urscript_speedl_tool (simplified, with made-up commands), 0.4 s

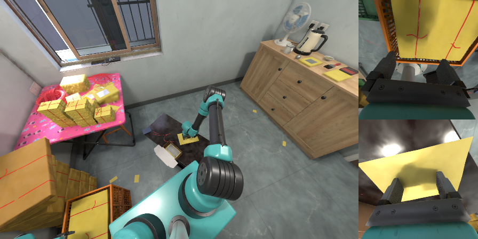R 85 1055 560, 7 100 1, 97 -8 23, 77. L -579 885 -167, 0 100 0, -24 0 97, 94. Camera 1492, 0 81 59, 100 0 0

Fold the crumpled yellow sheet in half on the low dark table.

right: speedl(in_tool([0.020, 0.058, -0.001, 0.00, 0.05, -0.47]), a=5)
right: rq_move(40)
left: speedl(in_tool([0.000, 0.000, 0.000, 0.00, 0.00, 0.00]), a=5)
left: rq_move(0)
